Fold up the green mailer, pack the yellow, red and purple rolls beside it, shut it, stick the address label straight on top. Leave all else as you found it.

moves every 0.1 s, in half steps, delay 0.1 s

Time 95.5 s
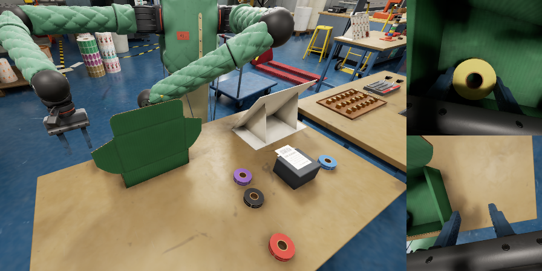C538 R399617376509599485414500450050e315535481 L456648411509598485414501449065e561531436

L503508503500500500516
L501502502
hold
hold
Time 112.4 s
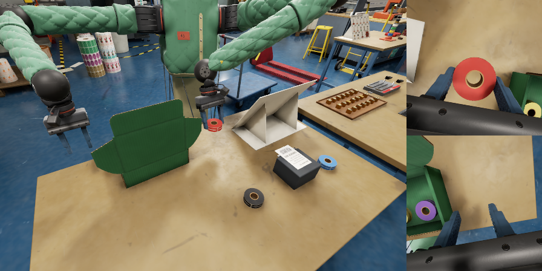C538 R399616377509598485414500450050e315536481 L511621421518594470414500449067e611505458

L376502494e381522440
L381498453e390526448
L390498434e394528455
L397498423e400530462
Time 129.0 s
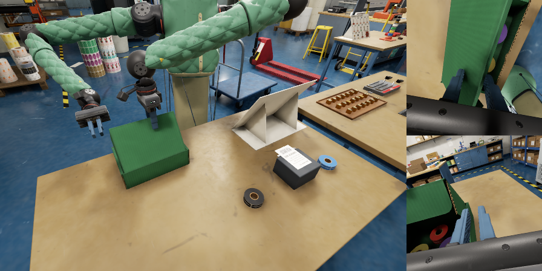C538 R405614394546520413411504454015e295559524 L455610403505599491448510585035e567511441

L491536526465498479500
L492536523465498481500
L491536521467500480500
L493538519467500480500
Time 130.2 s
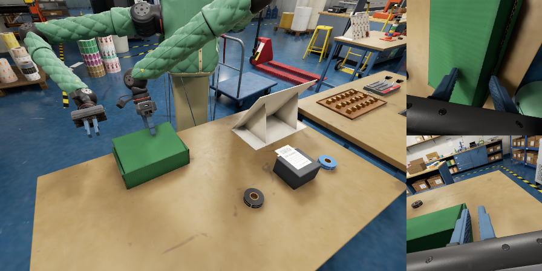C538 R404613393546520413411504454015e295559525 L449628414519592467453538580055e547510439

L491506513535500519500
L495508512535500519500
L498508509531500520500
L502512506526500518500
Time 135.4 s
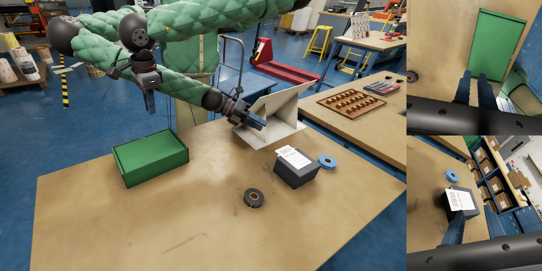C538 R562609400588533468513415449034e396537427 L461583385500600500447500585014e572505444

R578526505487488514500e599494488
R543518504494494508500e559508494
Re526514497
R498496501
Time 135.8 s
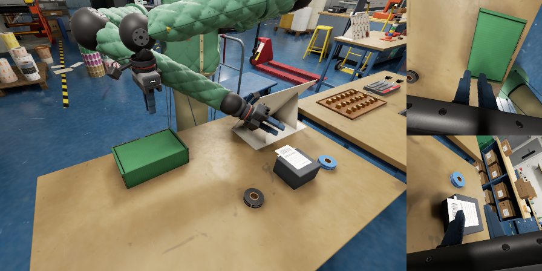C538 R576614401588538472524413456034e416531424 L461583385500600500447500585014e571505443

hold
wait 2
R501498502
R500498500 L499496502
hold
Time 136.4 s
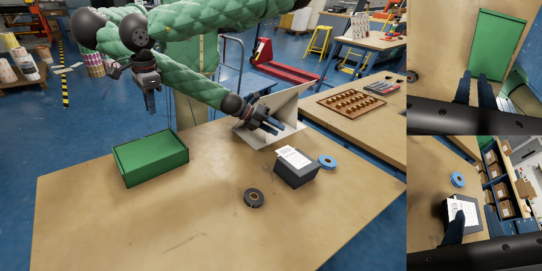C538 R575614401588538472524413456034e417531424 L461583385500600500447500585014e572505443

L499498502
hold
hold
R495532505486500494500
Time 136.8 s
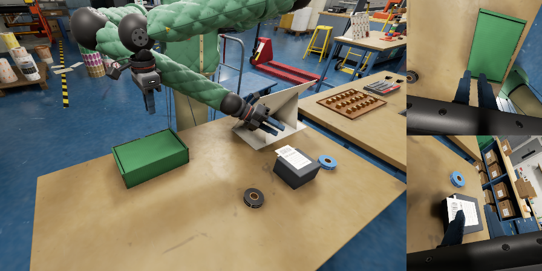C538 R575614400588538472524413456034e417531424 L461583385500600500447500585014e571505443

R493564510473498487500
R491586511468500482500e460706507
R499576504465500481500e470692519
R524562497470500484500
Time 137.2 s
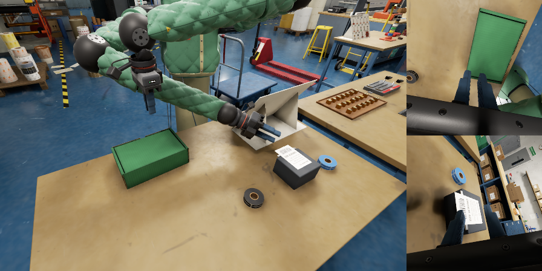C538 R574624401590528467518406469034e411554424 L461583385500600500447500585014e571505443

R551548488475500486500
R554524487485500492500
R539512491493500496466
R521498494
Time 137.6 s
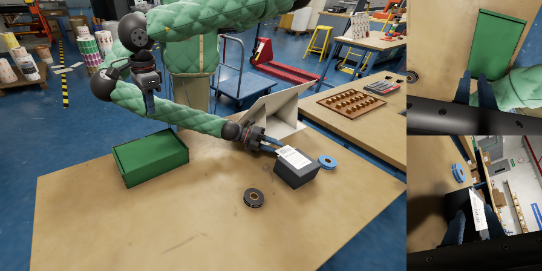C538 R582635399592514464509401486034e414579428 L461583385500600500447500585014e571505443

hold
R501496502
R501504502
R501478502e506474492
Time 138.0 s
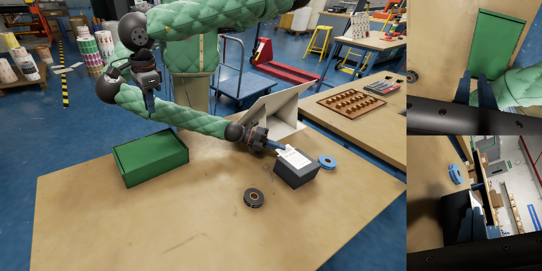C538 R584634398593511464507401488000e416582429 L461583385500600500447500585014e571505443

R497444503
R468412505
R430406510e431424493
R394422507e397444504 L497494505
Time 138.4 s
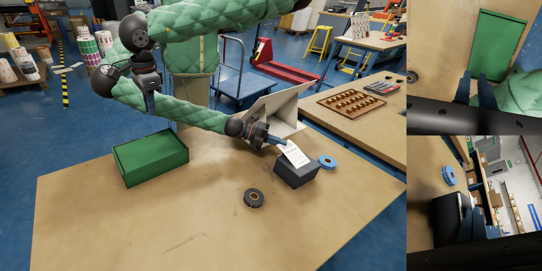C538 R582625398592512464508401487000e414572426 L461583384500600500447500585014e571505443

R373438507500498500500e372468518
R363462508e361496531
R363468508e360510542
R363478510e359524553
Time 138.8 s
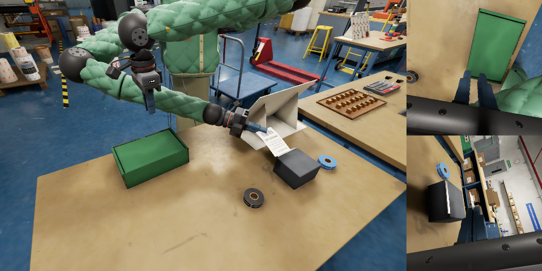C538 R558612399593512464508401487000e390560429 L461583385500600500447500585014e571505443

R361484508500498500500e356534564
R363488510498496499500e361542573
R362494510
R361498508
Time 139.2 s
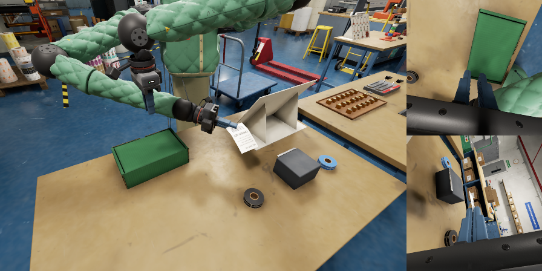C538 R526609401593512465508401488000e354563445 L461583385500600500447500585014e572505443

R367496509500498500500e377586610
R392496508e402590603
R421498506500498500500e433602592
R441498506
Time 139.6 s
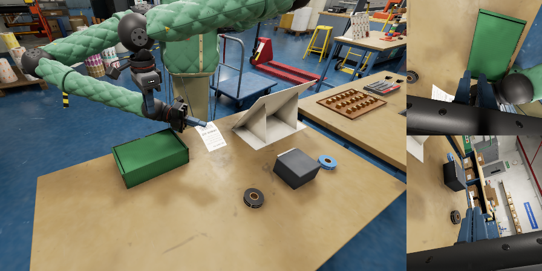C538 R500609402593512466508401487000e333575464 L461583385500600500447500585014e572505444

R441498506
R435498506
R429502508e468598590
R423504507e468576586
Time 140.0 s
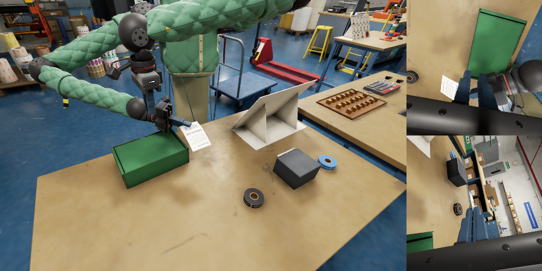C538 R489609402593512467508401487000e325585477 L461583385500600500447500585014e572505443

R415508508e465552583
R396514507498498499500e457530589
R382524509e455516592 L501504502
R379528507e459512589 L493524504
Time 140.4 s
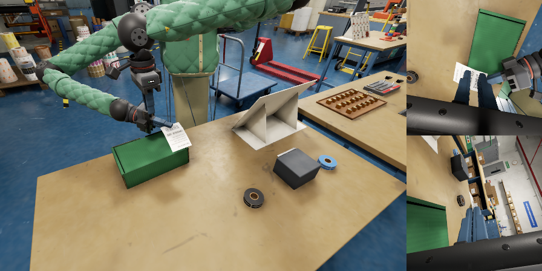C538 R466613404594512467508401488000e313593500 L461583385500600500447500585014e572506443

R386534508 L487546506
R400534506500498500500 L479572508
R418530505 L475590507500498500500e460558478
R455532502 L472604510e454562478
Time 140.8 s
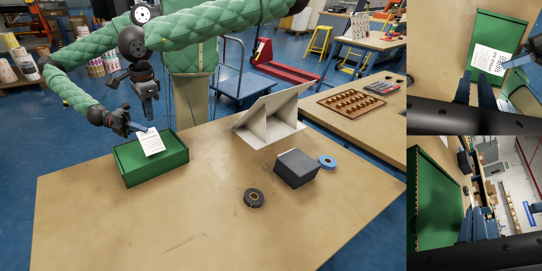C538 R446619405594512468508401488000e308593513 L458591385500600500447500585014e569510442

R487536499 L471600508501500502500e455564480
R508538500 L476588509e457564481
R508534500 L479570508e463554486
R507520502 L489536505
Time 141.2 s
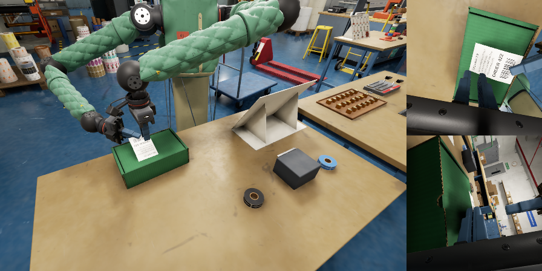C538 R440627404594511468508401488000e308597516 L451614387500600501447499585014e562523438

L495514505
hold
R501496502 L503494503500500500500
R501498502 L502502501
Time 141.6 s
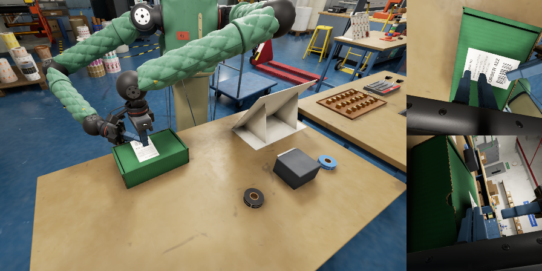C538 R441629405594511468508401488000e308598516 L450618387500600500447499585014e561524437

L504536501
L505572503
L505570505e479548491
L503542503e482532495
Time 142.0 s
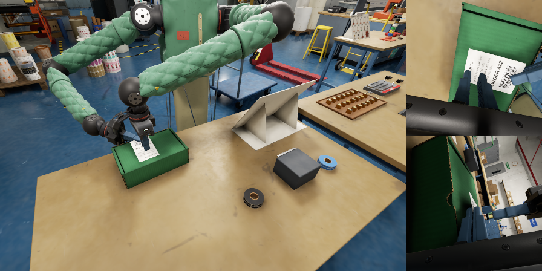C538 R440630405594512468508401488000e308598516 L450625387500600501447499585014e560529437

L503518503
L501512504
R502492501 L501508502
R502488501500500500513 L501510502
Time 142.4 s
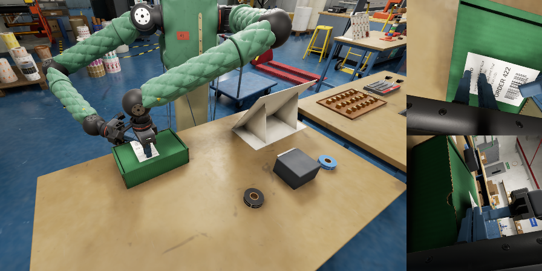C538 R441630405594512468508401488000e308598516 L451633387500600501447499585014e559532436

hold
hold
hold
R499496502
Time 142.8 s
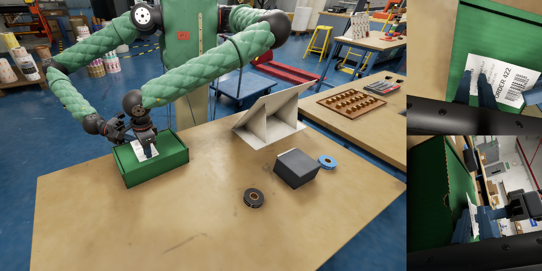C538 R441628405594512468508401488013e308598516 L451633387500600500447500585013e559533436

R481492507 L502506501500500500500
R461488515
R436482524
R419476531500500500522 L499504504500500500506
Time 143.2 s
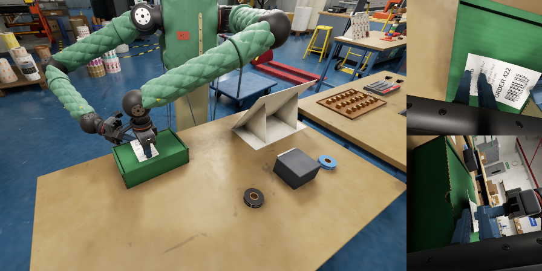C538 R437627406594512468508401488013e306596519 L451633387500600500447500585013e559533436

R419464529 L492486517
R427454527500500500537 L481468535500500500514
R444454522 L468466555e477484500
R457458518 L462478569e468488499
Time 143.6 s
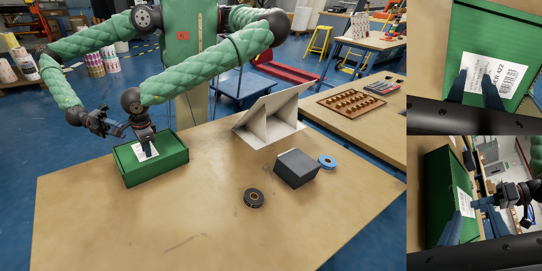C538 R421622411594512468508401488050e299583529 L449631390500600500447500585028e559531436

R479474512 L473500551e472506498
L490514522e478520496
L501522504
R502498499 L502518501
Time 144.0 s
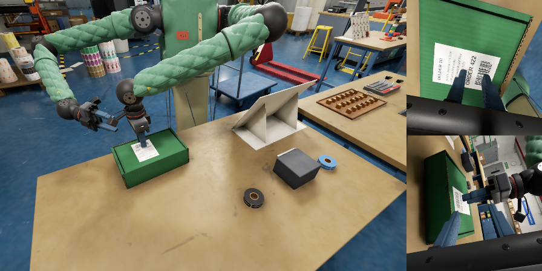C538 R415616414594512468508401488050e296575532 L443630399501600500447500585028e556529436

L501512504
L501508504
L501504504
L501500504500500500506
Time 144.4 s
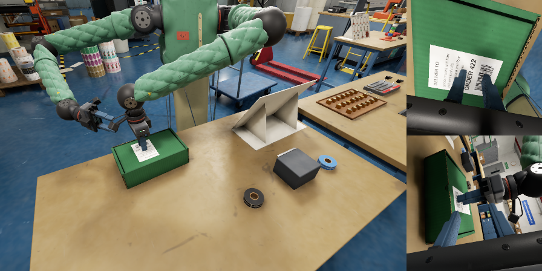C538 R415616413594512468508401488050e296575533 L443633399500600500447500585028e555531436

L501478504
L504450505501500502517e501484502
L512420513e510460505
L521404531500500500509
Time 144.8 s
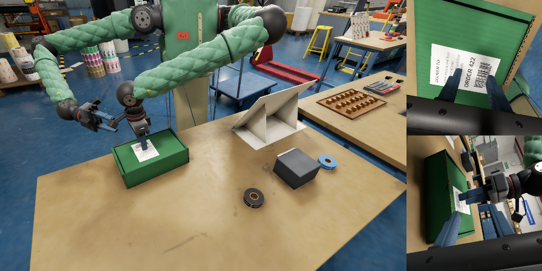C538 R415617413594512468508401488050e296575532 L443627400500600500447500585045e558525437

L535408550
L544418566500500500506
L545434564e542460515
L536450552e530470512
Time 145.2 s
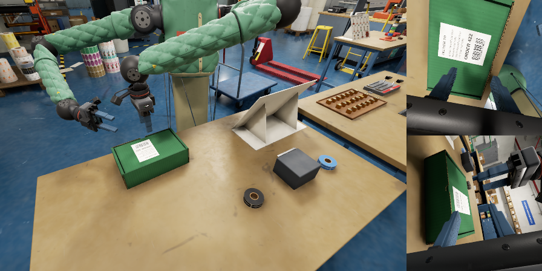C538 R415616413594512468508401488050e296575533 L449612408500600499447500585060e566516439

L521472529502500499500e512488505
hold
L503498503
hold
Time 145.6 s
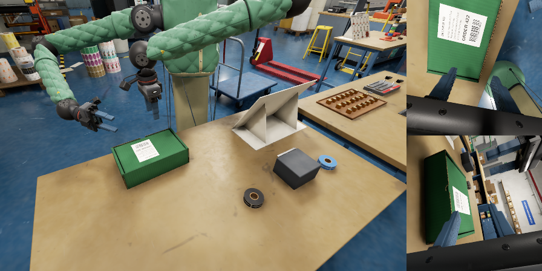C538 R415616413594512468508401488050e296575533 L454605415500600500447500585060e571510442

L501496504
hold
hold
R501496504 L503496503
